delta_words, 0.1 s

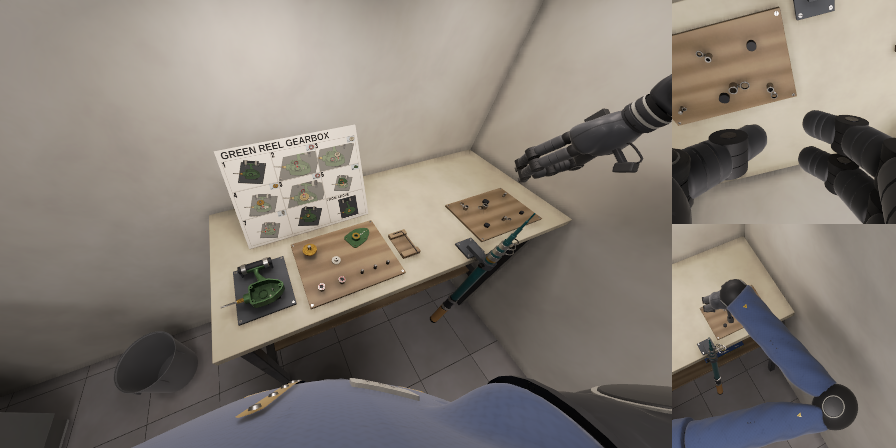R 492 341 467, -20 90 39, -98 -17 -12, 25, tips 0 -25 176, 15 23 178, -15 23 178. Base. Camera 591, 0 75 66, 100 1 0

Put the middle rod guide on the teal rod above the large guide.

R right 9 down 10 away 18 cw 13 open 1t500500500i500500500m500500500 B500500500
